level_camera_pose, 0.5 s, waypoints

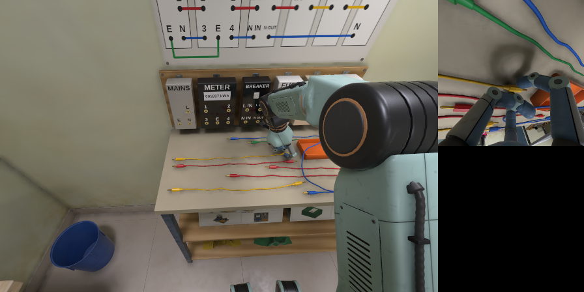R 257 532 476, 34 94 1, 94 -34 5, 28, tips 0 28 100, 16 9 133, -17 9 133. Base. Camera 535, 0 72 70, 100 0 0
R564633369534594501594466505028t500500500i500500500m500500500 B500500500

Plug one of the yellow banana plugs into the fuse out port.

R564634369534594502594466506028t500500501
